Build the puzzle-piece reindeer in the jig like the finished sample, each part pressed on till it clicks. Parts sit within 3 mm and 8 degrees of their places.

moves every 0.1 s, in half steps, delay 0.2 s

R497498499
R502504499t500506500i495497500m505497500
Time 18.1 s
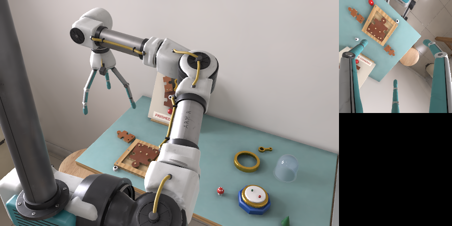C538 R442657470500600500406500533175t500404700i583548700m417548700e514597415

R510512498t500512500i490494500m510494500
R529522497500498500500t500512500i490494500m510494500
R550526495500496500500t500511500i491495500m509495500
R578530495500494500500t500511500i490495500m510495500
R600534492500492500500t500511500i491495500m509495500
R624536491500492500500t500511500i491495500m509495500e602524463
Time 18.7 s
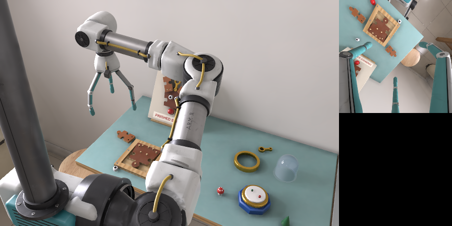C538 R448661470500600500405500532147t500420700i570540700m430540700e522600413

R641538491500490500500t500511500i491494500m509494500
R649538489499490498500t500511500i491494500m509494500
R653538490499490498500t500511500i490494500m510494500
R654536492499490498500t500511500i490495500m510495500e595528440
R653534490499490498500t500511500i490495500m510495500
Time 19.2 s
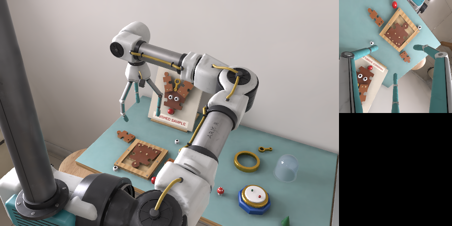C538 R476669468499600500403499525111t500439700i555531700m446531700e545607403

R651532491499488498500t500512500i490494500m510494500
R651530491500488500500t500512500i490494500m510494500
R653532490500490500500t500512500i490494500m510494500
R653532490501490497500t500512500i489494500m511494500e563524431
R653534490501490497500t500512500i489494500m511494500e553518438
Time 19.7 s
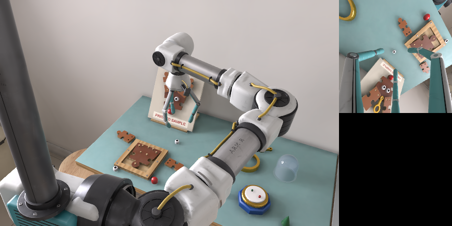C538 R510677466499600500401499517074t500458700i538522700m462522700e563613388

R653534490501488497500t500513500i489494500m511494500
R654534492499490498500t500511500i489494500m511493500
R653534490499490498500t500506500i495497500m505497500
R651536491499490498500t500503500i495497500m505497500
R651536491502490499500t500504499i495497499m505497499e523520465
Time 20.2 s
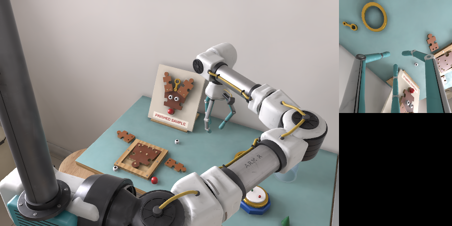C538 R541684465500600500400500510038t500477700i523514700m477513700e572617377

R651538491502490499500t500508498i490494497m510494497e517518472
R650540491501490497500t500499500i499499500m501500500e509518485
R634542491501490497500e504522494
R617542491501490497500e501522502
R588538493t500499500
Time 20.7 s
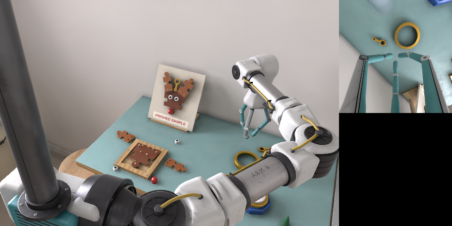C538 R578694463499600500400499501022t500482699i515509699m485509699e576622370

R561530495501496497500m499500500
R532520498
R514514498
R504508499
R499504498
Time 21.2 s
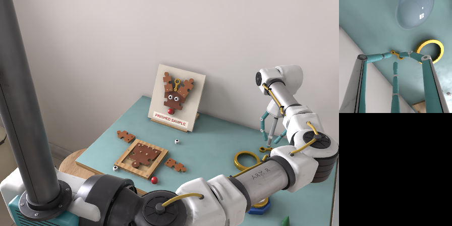C538 R595701462500600500400500497027t500480699i517510700m482510700e576625370

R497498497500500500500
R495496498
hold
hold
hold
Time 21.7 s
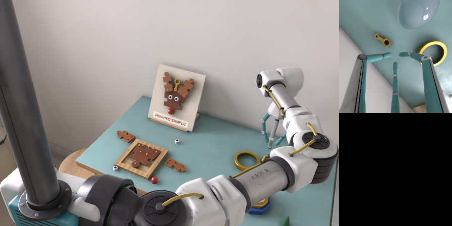C538 R595703461500600500400500497027t500480699i517510700m482510700e576626370

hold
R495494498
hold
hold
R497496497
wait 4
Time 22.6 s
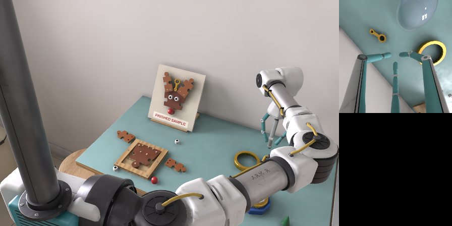C538 R595703461500600500400500497027t500480699i517510700m482510700e576626370

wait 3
R499482498
R503466497
R515444494500502500500
R534434488500504500500
R570442480500508500500
R599462473500510500500e491484515
R606506468499510498500
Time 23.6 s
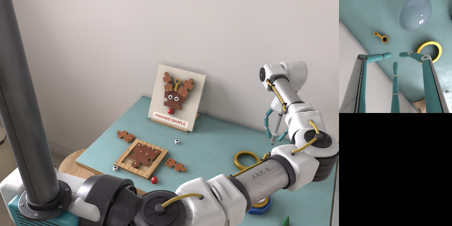C538 R599694460500600500400500499027t500480699i517510700m482510700e576622370

R593542473499508498500
R559558480499506498500
R530552490
R510534494
R500520496
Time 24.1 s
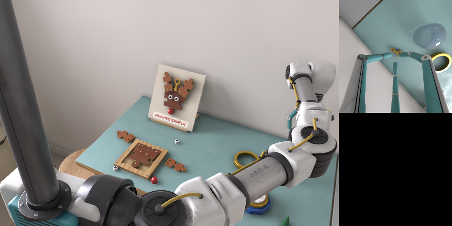C538 R618697455499600500400499505027t500480699i517510700m482510700e575624373

hold
hold
R495498498
hold
hold
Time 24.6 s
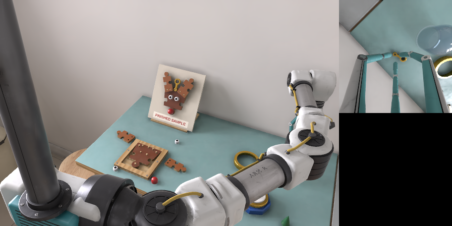C538 R619703455500600500400500505027t500480699i517510700m482510700e575626373

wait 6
R497504497
R497510497502498499500
R497520497
R497524497502496499500
R497524497
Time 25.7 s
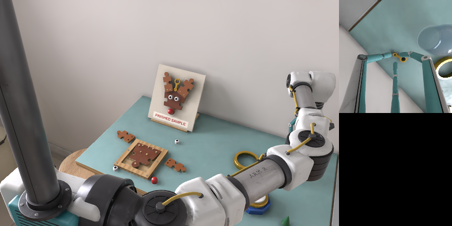C538 R619704455500600500400500505027t500480699i517510700m482510700e575627373

R497522499500498500500
R497514497
R497510497
hold
hold
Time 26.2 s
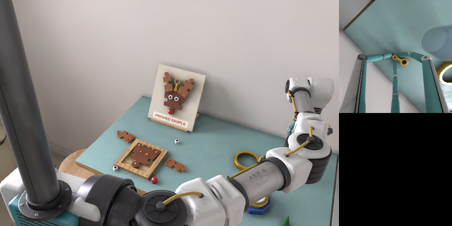C538 R619710455500600500400500503027t500480699i517510700m482510700e575629373

hold
Rt500505500i496498500m504498500
hold
R495496498t500505500i496497500m504498500
Rt500505500i496497500m504497500
Rt500505500i496498500m504497500
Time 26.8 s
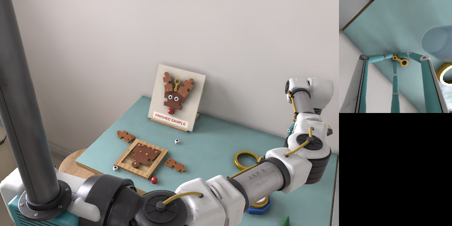C538 R619710455500600500400500503019t500485699i514508699m486508699e575630373

Rt500505500i495498500m504498500
Rt500501500i499500500m501500500
Rt500504498i494496497m506496497
Rt500508497i489493495m512493495
Rt500511496i486492494m515492494
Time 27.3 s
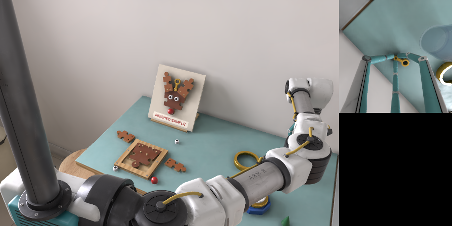C538 R619710455500600500400500503012t500488700i511506700m488507700e575630373

R497496497
hold
Rt500509497
Ri486493495
hold
hold
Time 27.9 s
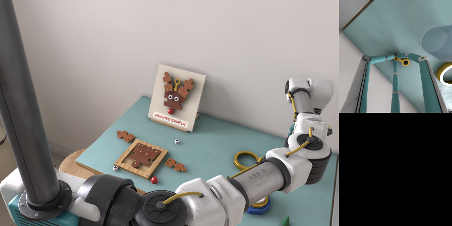C538 R619710455500600500400500503010t500490699i510505699m490506699e575630373

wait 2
R497492497
R497482497
R492468497500502500500i485494495m513491495
R484450498500504500500e500478500
R470438499500510500500e504470490
R451426501500518500500i487493494m515493494
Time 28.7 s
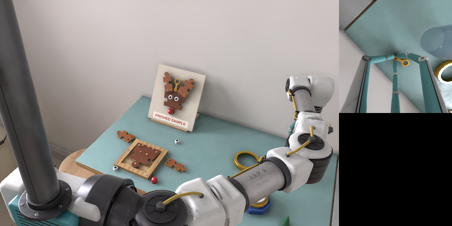C538 R619706455500600500400500504010t500490699i509506699m489505699e575628372

R426424499500528500500
R403426500500538500500
R382432502500546500500
R366442505500552500500e507480484
R358450506501556502500e502480495
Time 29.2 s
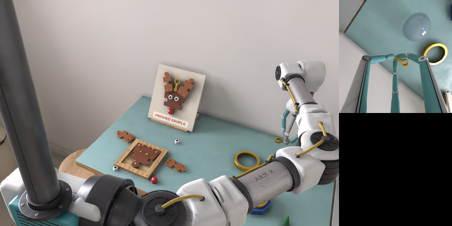C538 R606692455501600501403500522010t500490699i510506699m489506699e578622367

R353460505499558503500e497482503
R353466503499558503500e494486511
R351474504499558503500e490490519
R351478504501560502500m516494494e488490524
R349482505501560502500e483490533
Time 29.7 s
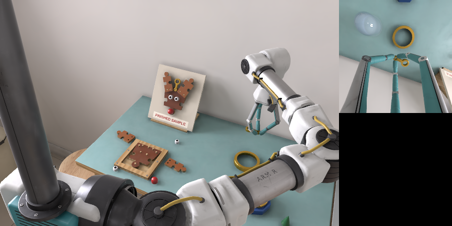C538 R575683457501600500420500560010t500490699i510506699m489506699e579617364

R349488505498560501500e479494539
R350494507498560501500e474494547
R349498505498560501500e469492551
R351502504501560502500e467494552
R351504504501560502500t500508497m515492494e463494554
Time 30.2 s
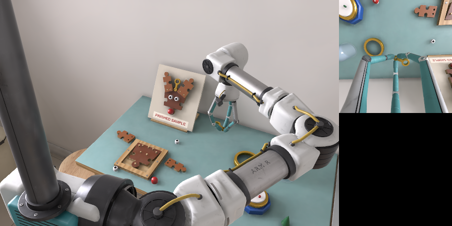C538 R543681459501600500454501589010t500490699i510506699m490507699e575615372

R351510504501560502500e456496561
R351516506501558502500
R351522506500558500500
R353530503500558500500
R355538505500558500500
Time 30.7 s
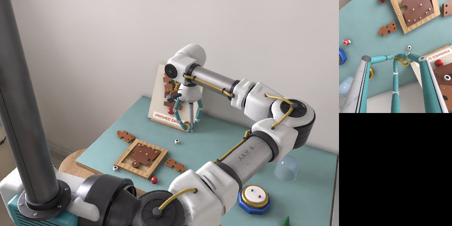C538 R511683460501600500496500600010t500490699i510506699m489507699e566613385

R364550505501554502500e433518564
R379560504501548502500
R406564501501538502500
R435560500501526502500
R465550499503514501500
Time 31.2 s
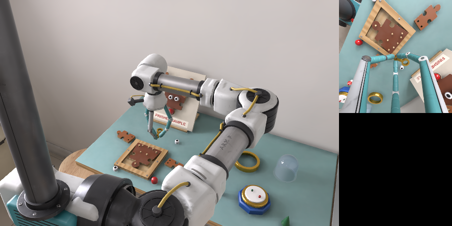C538 R479695462500600499538501592010t500490699i510506699m489507699e548617402

R482534499503506501500
R493520499
hold
Ri485494495m515491494
hold
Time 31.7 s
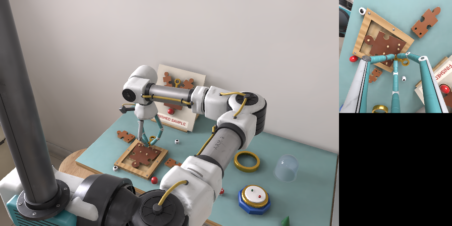C538 R475703462500600500544500590010t500490699i510506699m489507699e546622404

hold
hold
hold
R499500498
hold
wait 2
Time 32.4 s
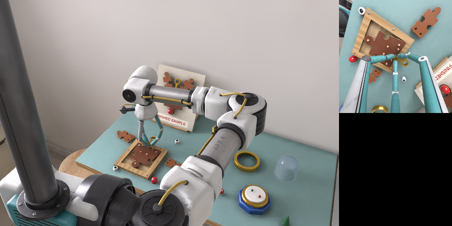C538 R475703462500600500544500590010t500490699i510506699m489506699e546622404

Ri486492494m516493493
hold
hold
hold
hold
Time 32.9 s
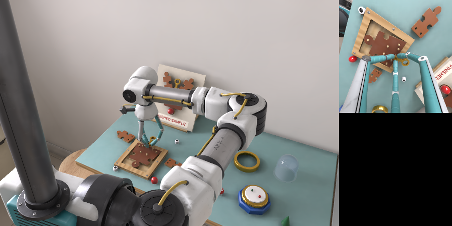C538 R475703462500600500544500590009t500490699i510505699m490506699e546622404

R497498497499506498500
R495500498499510498500
R495502498i485494494
R495504498
R497506497
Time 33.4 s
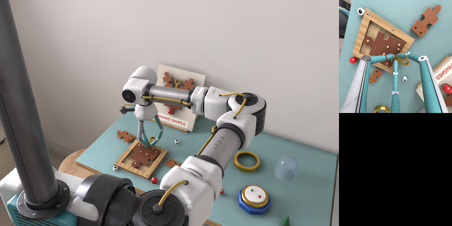C538 R475703462501600500548500588009t500490699i510505699m490506699e546622405

R497508497
R497508499
R497508499
hold
hold
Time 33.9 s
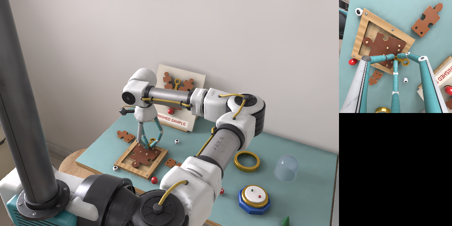C538 R475705462501600500548500588009t500490699i510506699m490506699e546623405

hold
Rt500506498i489496496m511494496
Rt500502500i496499499m504498499
Rt500499500i501500500m499500500
Rt500499500i501500500m499501500
Rt500498500i501501500m499501500
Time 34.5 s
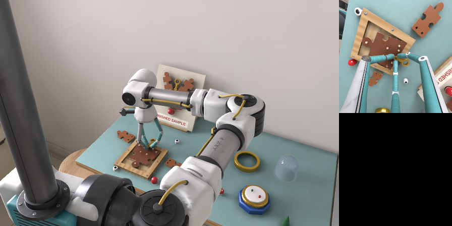C538 R475706462501600500548500588012t500489699i511506700m489507699e546623405

Rt500498500i502501500m498501500
Rt500496500i503502500m497502500
Rt500496500i503502500
Rt500496500m499501500
Rm499500500
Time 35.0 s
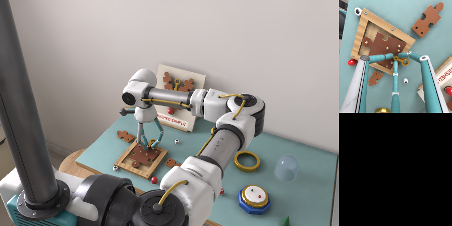C538 R475706462501600500548500588019t500485699i514508700m486509699e546623405

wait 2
R499488498t500502500i497498500m502498500
R499480498t500504501i495497500m504497500
R500476500m504498500
R497482499t500505500i495497500m504498500
R498490501t500506500i495497500m504498500
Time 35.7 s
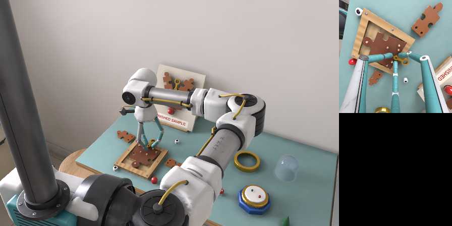C538 R475704462501600500548500588016t500485700i512507700m487507699e546622404

Rt500506500i495497500m504498500
Rt500505500i495497500m504498500
R499500498t500506500i495497500m504498500
R499502498m504497500
R499506498i497498499m505497500
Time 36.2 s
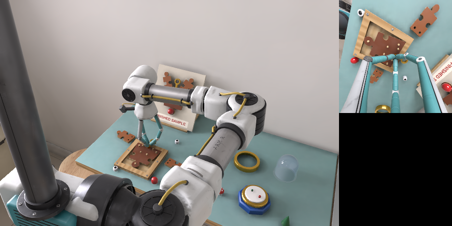C538 R475702462500600500548500588001t500493700i505503700m493504700e546622404

R497514499t500506498i493495497m506496498e500504500
R497524499t500507497e500508500
R497528497t500509497i489494496m509495496
R497536497m509495496
R499538498
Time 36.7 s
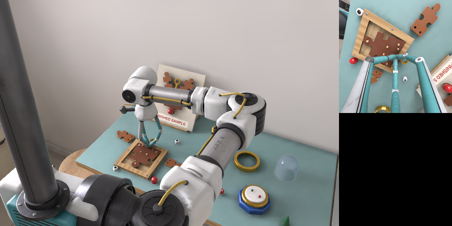C538 R475703462500600500548499588000t500495700i504503700m494503700e546622405

R499538498
hold
hold
R499526498
R499514496
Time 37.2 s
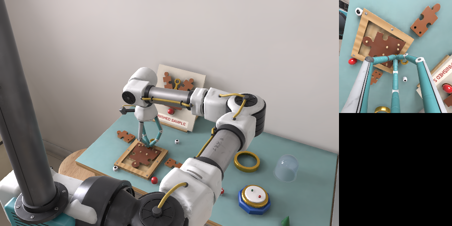C538 R475704462500600501548499588000t500496699i504503699m493504700e546622405

R499508496
R499504496
hold
Ri491494497
hold
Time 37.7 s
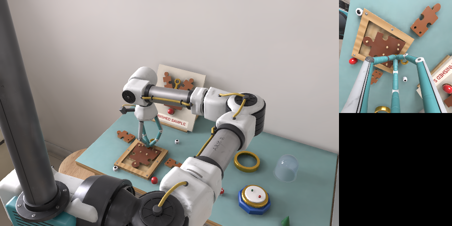C538 R475704462500600500548500588000t500496700i504503700m494503700e546622405

hold
R499492496t500504498i494495497m506497497
R500480496t500491499i507503499m494503499
R511460489500494500500t500476500i520510500m481511500
R526448479499488498500t500473500i524513500m478513501
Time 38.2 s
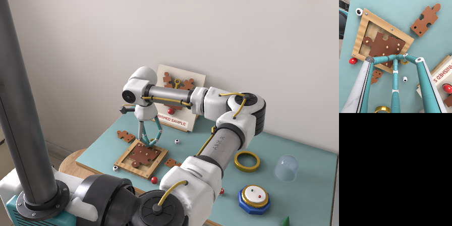C538 R475703462501600500548500588000t500495700i504503700m494504699e546621404

R551448462497476497500
R571458446494468496500m493504500e560474450
R590476434494460496500e571482437
R596494427494456496500
R589516432494458496500
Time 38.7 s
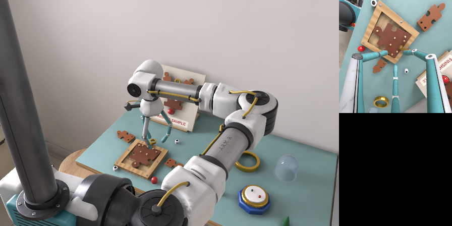C538 R485694455502600498535501594053t500467700i529516700m472516700e556616396

R574530444496464495500
R548536463496476495500
R526534479
R509526490499494496500
R502518495499498498500
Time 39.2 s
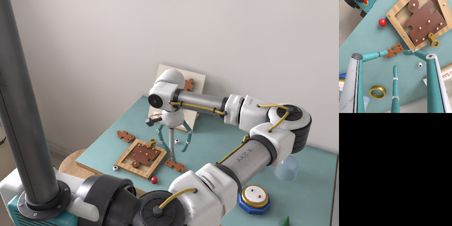C538 R502698443505600496508503600053t500467699i529516700m471517700e567619385

hold
R497502499
hold
hold
hold
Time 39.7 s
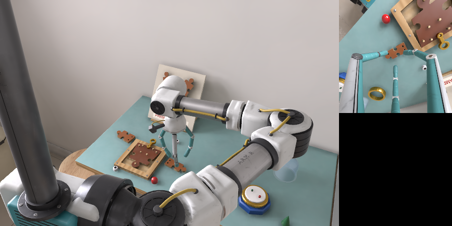C538 R503702442506600496507504600053t500467699i529516700m471517700e567620385

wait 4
R497506499
R497512499
R497520499
R497522499
R497522499
R497518499
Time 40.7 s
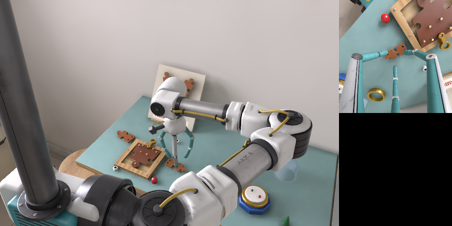C538 R503704442506600496507504600053t500467699i529516700m471517700e567622385

R497512499
R499506498
R503504497
R508502493500500500500
R514502488e514496481
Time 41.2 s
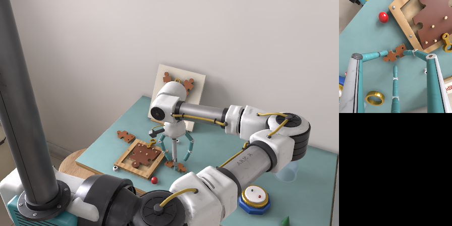C538 R503707442506600496507503600053t500467699i528516699m471517700e567624385

R519502484i499501501
R522502480
R522504480
R521504483i496498500
R516504487
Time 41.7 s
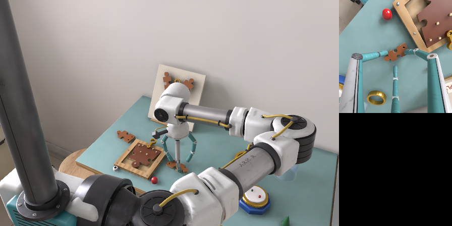C538 R506707440505600497507503600056t500467699i532519700m471517700e570623380

R509500490i494497500
R502494495
R495486498500498500500i494497500
R486478502
R476476505503500503500i501500500
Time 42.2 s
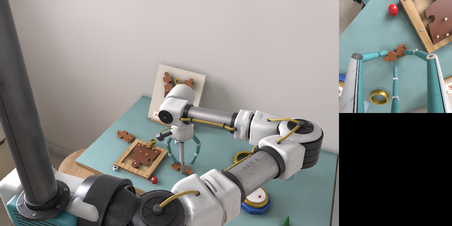C538 R509707438505600496507503600053t500467699i528517700m471517700e571623378

R469478508504500505500i503501500
R466482512505500507500
R468486511505500507500
R475492508
R484496504501500504500
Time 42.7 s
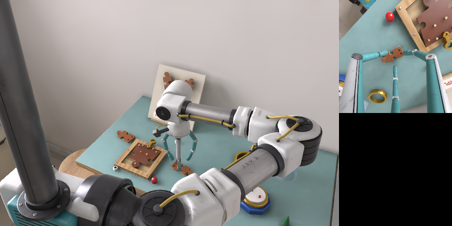C538 R504703439503600499506501600053t500467699i528516700m471517700e570622380

hold
hold
hold
R496512501
R494524502500502500500
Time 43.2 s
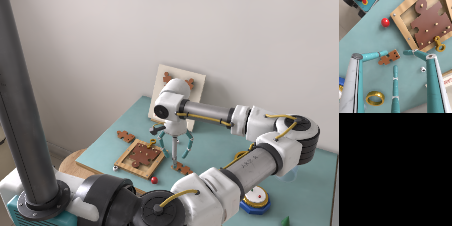C538 R501702441500600500506500600053t500467699i529516700m471517700e570622381

R493534503
R494534500
R496526500e500510500
R497516499
R497508499
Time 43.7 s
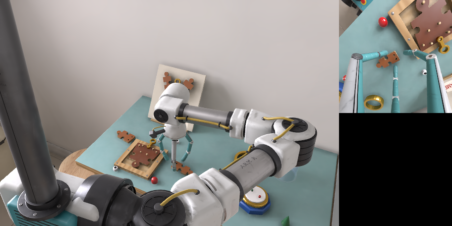C538 R501708441500600500507500600053t500467699i529516700m471517700e569625382

hold
hold
hold
Rt500506500i495497500m505497500
Rt500511500i490494500m510494500
Rt500512500i489494500m511494500
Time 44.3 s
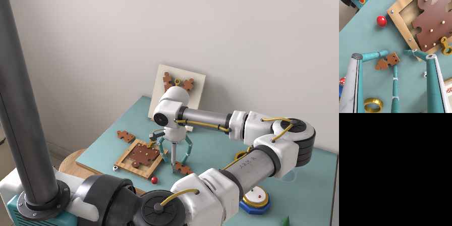C538 R500710441500600500507500600053t500467699i528516700m471517700e569625382

Rt500512500i489494500m511494500
Rt500499500i489494500m500500499
Rt500504498i497498498m506495497
Rt500509497i495497497m512491496
Rt500514496i493496495m516489495
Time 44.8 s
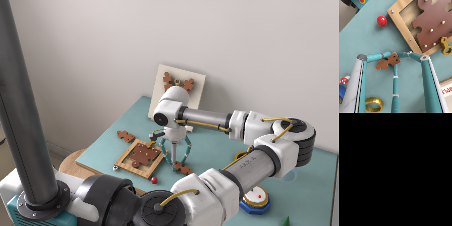C538 R501710441500600500507500600032t500476701i513508700m477515701e569625382

R497494499
R497486499i493496497
R496474501500496500500t500509497i496497498m511488496
R491460504500490500500t500507498i498499499m508489497
R484452509500476500500m509488497
